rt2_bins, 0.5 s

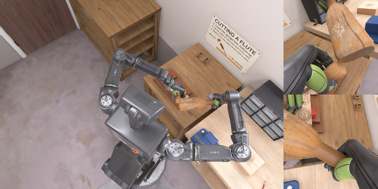R 469 -273 1034, -35 -15 -92, 76 54 -37, 0, tips 14 48 119, 21 44 123, 4 44 123, -12 47 122, -27 49 109. L 415 -56 978, -30 -28 -91, -63 78 -4, 32, tips 9 -19 124, 21 -66 125, 4 -67 125, -13 -65 122, -28 -64 110. Base. Camera -173 -203 2278, 33 26 -91, 59 -81 -2

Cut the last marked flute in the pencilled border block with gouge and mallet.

0 101 105 148 135 140 154 255 127 132 124 128 133 133 128 128 128 128 128 128 128 128 128 126 126 128 128 128 128 209 128 128 128 128 128 128 128 128 128 128 126 128 128 128 128 128 128 128
